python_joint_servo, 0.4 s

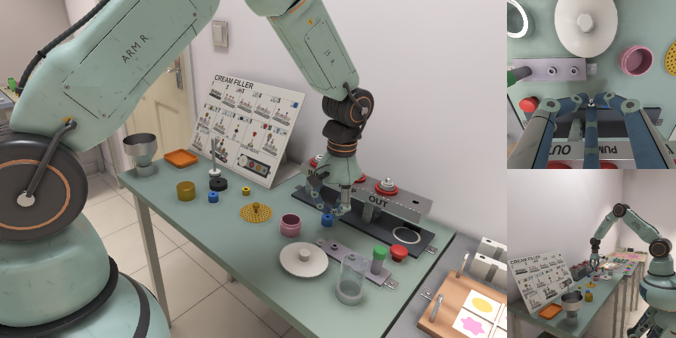R joints 35 37 98 7 38 -77, 414 -302 80, 1 -1 -100, 80 60 0, 11, tips 0 -14 146, 12 7 146, -10 6 146. Torso joints 285. Base. Camera -219 -379 519, 81 35 -48, 40 -92 0
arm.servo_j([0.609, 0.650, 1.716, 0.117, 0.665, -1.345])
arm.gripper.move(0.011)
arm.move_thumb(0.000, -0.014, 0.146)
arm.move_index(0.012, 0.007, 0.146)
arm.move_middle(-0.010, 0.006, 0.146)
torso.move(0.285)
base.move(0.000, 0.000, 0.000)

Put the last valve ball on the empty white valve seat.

arm.servo_j([0.490, 0.656, 1.505, 0.077, 0.861, -1.193])
arm.gripper.move(0.000)
arm.move_thumb(0.000, -0.012, 0.145)
arm.move_index(0.009, 0.005, 0.145)
arm.move_middle(-0.008, 0.004, 0.145)
